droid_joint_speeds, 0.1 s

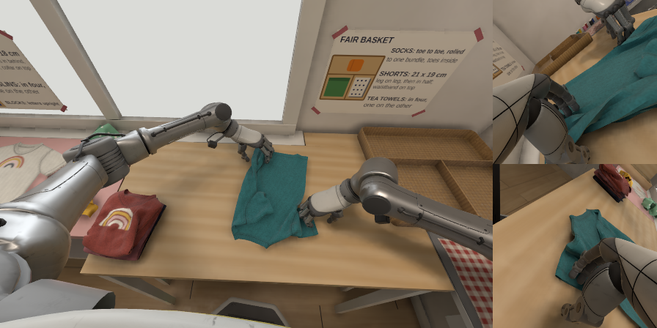R joints 32 57 -57 128 70 -64 -31, 432 -172 861, 2 -14 -99, -13 98 -14, 42, tips 14 22 134, 25 80 135, 6 79 135, -11 81 131. L joints 50 35 -54 81 100 -54 -57, 647 50 864, 0 -24 -97, 0 97 -24, 58, tips 12 -13 134, 25 -88 135, 7 -87 135, -11 -88 132. Torso joints 801. Base. Head 9 52. Camera 125 11 1494, 61 9 -78, 15 -99 0

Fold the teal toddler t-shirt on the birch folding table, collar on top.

[-0.01, 0.01, 0.00, 0.02, -0.01, 0.00, 0.01, 0.60, 0.000, 0.000, 0.000, 0.000, 0.000, 0.000, 0.000, 0.000, 0.000, 0.000, 0.000, 0.000, 0.02, 0.05, 0.02, 0.07, 0.01, -0.03, 0.05, 0.45, -0.004, -0.013, 0.007, 0.000, 0.000, 0.000, 0.000, 0.000, 0.000, 0.000, 0.000, 0.000, 0.000, 0.000, 0.000, 0.00, 0.00, 0.00]
